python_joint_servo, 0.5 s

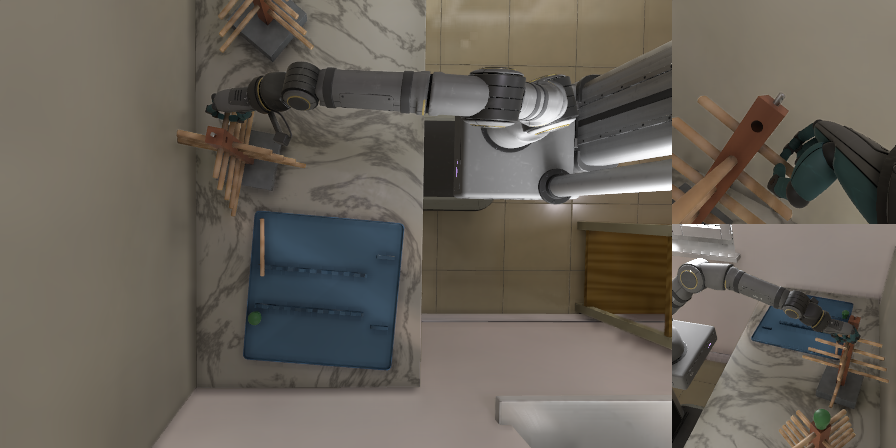R joints -16 40 -24 66 33 21 -8, 723 39 294, 35 15 -93, 93 -16 32, 1, tips 15 29 90, 16 47 92, 5 38 53. Torso joints 570. Base. Camera 516 226 1106, -3 3 -100, -100 -1 3
arm.servo_j([-0.278, 0.702, -0.414, 1.149, 0.585, 0.369, -0.136])
arm.gripper.move(0.001)
arm.move_thumb(0.015, 0.029, 0.090)
arm.move_index(0.016, 0.047, 0.092)
arm.move_middle(0.005, 0.038, 0.053)
torso.move(0.570)
base.move(0.000, 0.000, 0.000)

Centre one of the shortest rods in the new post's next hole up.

arm.servo_j([-0.289, 0.704, -0.421, 1.147, 0.580, 0.369, -0.126])
arm.gripper.move(0.000)
arm.move_thumb(0.017, 0.038, 0.086)
arm.move_index(0.018, 0.037, 0.086)
arm.move_middle(0.005, 0.037, 0.053)
